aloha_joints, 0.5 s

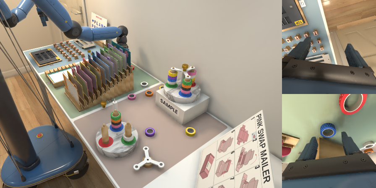R joints 21 24 59 -18 -99 131, 463 -432 903, -36 -19 -91, 47 -88 0, 66. L joints 15 15 103 0 -113 -60, 512 331 1049, 9 3 -100, 70 71 8, 94. Torso joints 832. Base. Camera -501 -1194 1573, 69 43 -58, 54 -84 1
[0.262, 0.261, 1.800, -0.002, -1.971, -1.047, 1.00, 0.358, 0.427, 1.027, -0.317, -1.735, 2.291, 0.70, 0.832, 0.000, 0.000, 0.000]

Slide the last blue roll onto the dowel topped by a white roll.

[0.262, 0.260, 1.801, -0.002, -1.971, -1.047, 1.00, 0.357, 0.444, 0.934, -0.313, -1.662, 2.316, 0.61, 0.832, 0.000, 0.000, 0.000]
